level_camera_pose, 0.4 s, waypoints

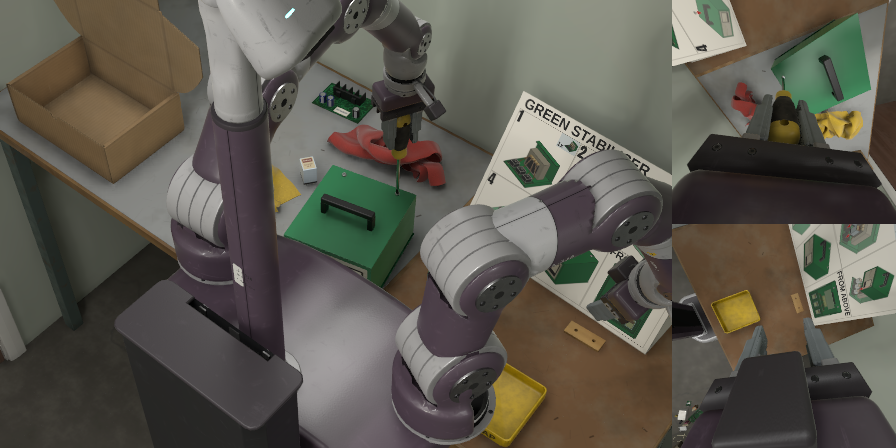R 410 1213 900, -16 87 47, 75 -21 63, 54. L 109 1224 1257, 0 100 1, -93 1 -37, 33. Base. Camera 2313, 0 76 65, 100 0 0
R603803475484587547575479563054 L527806564500600501407501463033 B500500500

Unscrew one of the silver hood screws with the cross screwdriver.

R603803475484587547575480562054 L528807564500600501475501403000 B500499500
